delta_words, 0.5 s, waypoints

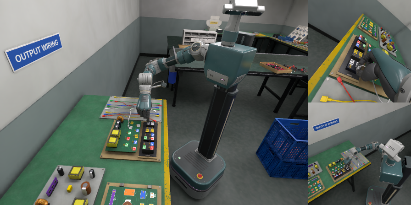R -5 569 714, 10 99 -9, -10 -8 -99, 0, tips 12 40 123, 16 58 125, 7 46 63, -10 43 56, -22 42 51. Base. Camera 1425, 3 54 84, 100 -5 0

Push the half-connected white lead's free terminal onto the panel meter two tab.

R right 1 down 2 tipaway 1 open 1t506522490i504476489m500499502r500499502l500500502 B500500500
